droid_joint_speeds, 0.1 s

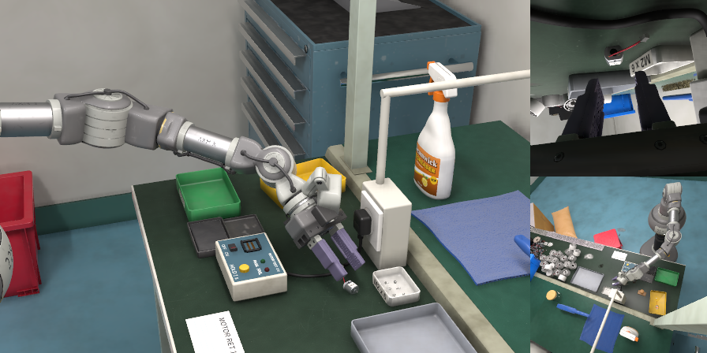R joints -21 102 -85 55 55 35 54, 745 -236 48, 36 -73 -57, 90 44 0, 36. Torso joints 89. Camera 328 -1212 837, 23 84 -50, 96 -28 -2

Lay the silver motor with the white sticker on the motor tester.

[0.07, 0.10, -0.04, -0.15, -0.05, 0.01, 0.17, 0.62, 0.000]
